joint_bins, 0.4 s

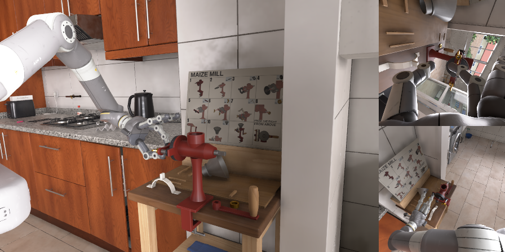R joints -31 52 -1 86 -89 102 105, 636 65 147, 13 -90 -42, 13 -40 91, 30, tips 0 -28 176, 30 123 158, 0 26 178, -30 125 157. Torso joints 796. Base. Camera 10 -628 389, 73 66 -18, 66 -75 -4

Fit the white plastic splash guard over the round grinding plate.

146 113 145 140 146 103 88 51 128 128 128 128 128 128 128 128 128 128 128 128 128 128 128 128
